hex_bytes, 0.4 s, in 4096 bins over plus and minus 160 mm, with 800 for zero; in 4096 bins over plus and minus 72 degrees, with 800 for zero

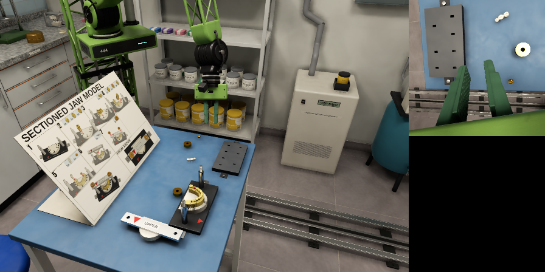R 21 555 872, 0 90 -44, -99 5 11, 22. Base. Camera 1513, 0 57 82, 100 1 0

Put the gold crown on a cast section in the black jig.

565A308FD7518318D9C94800800800
